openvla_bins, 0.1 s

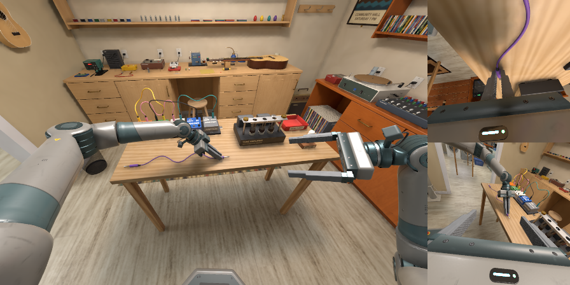R 257 42 463, -83 7 55, 34 -72 61, 128. L 29 73 756, 65 51 56, -12 -66 74, 12. Camera 579, 0 -75 -67

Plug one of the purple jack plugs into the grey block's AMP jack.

128 128 128 128 128 128 255 127 114 121 137 129 132 0
